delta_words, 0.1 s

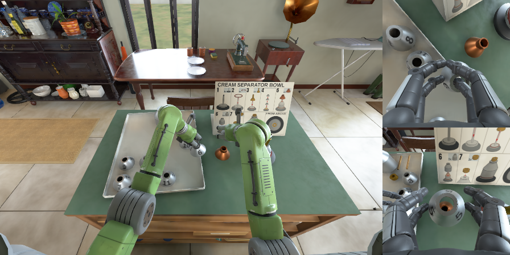R 174 520 483, -3 70 71, 100 -1 4, 70, tips 19 -43 147, 18 43 147, -18 46 147, -18 -46 146. L 16 600 485, 37 89 25, 78 -16 -60, 0, tips 18 6 146, 18 -7 146, -18 -10 146, -18 9 145. Base. Camera 694, 0 72 70, 100 0 0

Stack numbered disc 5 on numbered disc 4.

R right 41 up 30 tipleft 3 open 1t500500500i500500500m500492500r500507500 L right 54 up 4 away 6 tipnear 1 cw 1 tipleft 5t500498498i500503499m500502499r500498499 B500500500
